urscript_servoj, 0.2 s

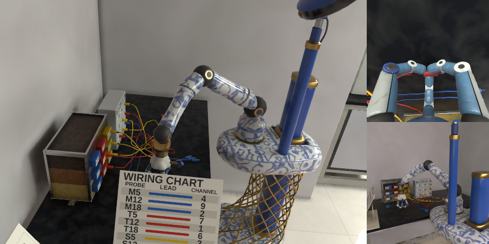R joints -2 54 36 87 -39 52 12, 544 218 24, 2 -3 -100, 78 63 -1, 10, tips 0 -13 131, 10 2 130, -12 10 132. Torso joints 568. Base. Camera 677 1334 990, -17 -85 -50, -99 15 7
servoj([-0.0326, 0.9394, 0.6253, 1.5137, -0.6827, 0.9135, 0.2150])
rq_move(237)
set_thumb([0.000, -0.013, 0.131])
set_index([0.010, 0.002, 0.130])
set_middle([-0.012, 0.010, 0.132])
set_torso([0.568])
set_base([0.000, 0.000, 0.0000])

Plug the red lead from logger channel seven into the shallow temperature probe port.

servoj([-0.0598, 0.9458, 0.6264, 1.4978, -0.6792, 0.9207, 0.2259])
rq_move(255)
set_thumb([0.000, -0.007, 0.127])
set_index([0.003, 0.001, 0.126])
set_middle([-0.002, 0.001, 0.124])
